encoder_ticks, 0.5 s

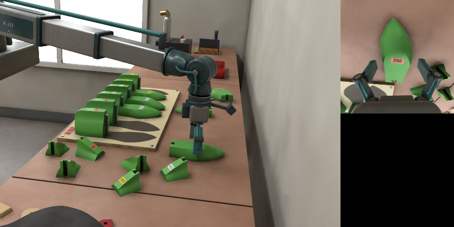R joints 19 85 201 201 0 -85 -29, 862 -280 31, 0 0 -100, 17 -99 0, 96. Torso joints 623. Camera 907 -1310 493, -11 94 -33, 99 14 5
2264,3016,201,201,2047,1078,1720,96,623

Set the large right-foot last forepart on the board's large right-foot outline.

2264,3000,202,202,2047,1094,1720,96,623
